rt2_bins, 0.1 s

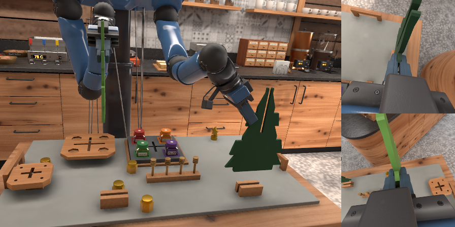R 551 -62 423, 84 0 -54, 0 -100 0, 12. L 706 363 285, 0 64 -77, 100 0 0, 8. Base. Camera 1350 -46 541, -91 23 -34, 22 97 8

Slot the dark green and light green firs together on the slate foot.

0 128 128 131 128 128 128 254 128 128 131 128 128 128 254 128 128 128
